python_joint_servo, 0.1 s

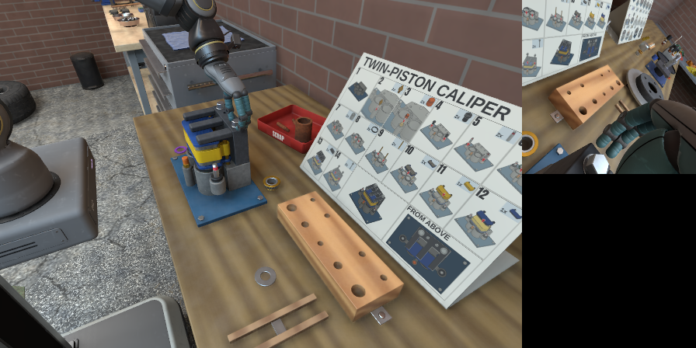R joints -36 23 -35 102 -28 60 101, 486 -50 175, 0 0 -100, 13 -99 0, 30, tips 13 18 105, 20 60 106, 5 61 105. Torso joints 592. Base. Camera 306 -563 457, 32 72 -62, 90 -43 -3
arm.servo_j([-0.636, 0.407, -0.605, 1.773, -0.484, 1.044, 1.769])
arm.gripper.move(0.030)
arm.move_thumb(0.013, 0.018, 0.105)
arm.move_index(0.020, 0.060, 0.106)
arm.move_middle(0.005, 0.061, 0.105)
torso.move(0.592)
base.move(0.000, 0.000, 0.000)

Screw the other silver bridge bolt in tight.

arm.servo_j([-0.585, 0.146, -0.580, 2.075, -0.684, 0.557, 1.268])
